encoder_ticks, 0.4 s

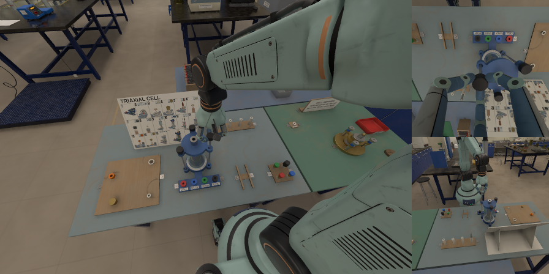R joints -23 -2 118 -3 60 -36, 331 134 297, -1 -1 -100, 49 87 -2, 23, tips 0 -20 146, 16 10 146, -18 10 146. Torso joints 304. Base. Camera 41 198 718, 56 -9 -82, -16 -99 0
1788,2026,3391,2014,2725,1637,23,0,-20,146,16,10,146,-18,10,146,304,0,0,2048

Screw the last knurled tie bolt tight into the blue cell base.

1792,2067,3450,2010,2624,1640,8,0,-8,140,3,0,139,-3,1,138,304,0,0,2048
